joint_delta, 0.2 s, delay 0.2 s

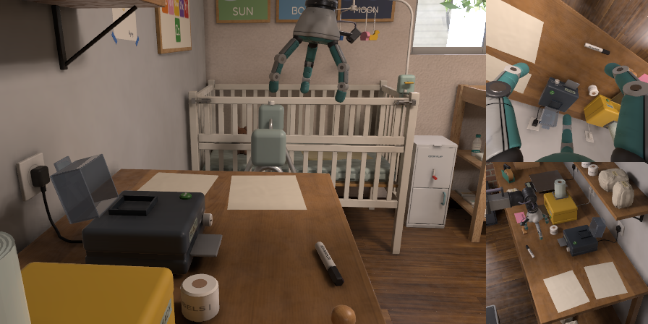R joints 0 39 83 3 -81 -88, 665 16 315, 14 6 -99, 3 100 6, 127, tips 0 -72 147, 62 36 147, -62 36 147. Torso joints 933. Camera 722 811 408, 8 -95 -30, -100 -8 -1

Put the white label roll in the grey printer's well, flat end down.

R425498497524624590474t500510500i486492500m514492500
